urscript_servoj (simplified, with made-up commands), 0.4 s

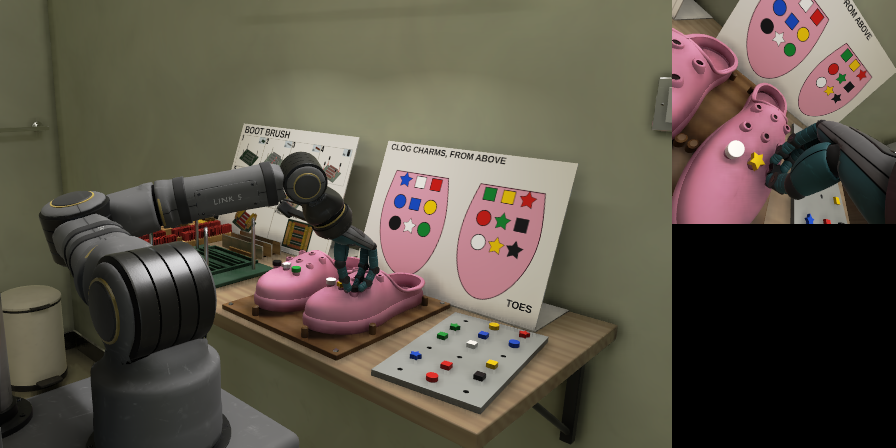R joints -88 88 -103 121 94 65 -20, 481 102 80, 0 0 -100, 96 -27 0, 8, tips 13 28 105, 21 48 105, 5 48 105. Torso joints 531. Base. Camera -238 -530 420, 71 67 -24, 69 -72 3
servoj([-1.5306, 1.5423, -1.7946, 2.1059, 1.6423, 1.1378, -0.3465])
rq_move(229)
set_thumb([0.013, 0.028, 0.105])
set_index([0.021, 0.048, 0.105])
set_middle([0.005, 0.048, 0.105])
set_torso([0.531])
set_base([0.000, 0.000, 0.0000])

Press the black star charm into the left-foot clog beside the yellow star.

servoj([-1.5296, 1.5689, -1.7598, 2.1122, 1.6825, 1.1231, -0.3501])
rq_move(255)
set_thumb([0.016, 0.054, 0.094])
set_index([0.017, 0.036, 0.100])
set_middle([0.004, 0.038, 0.100])
set_torso([0.533])
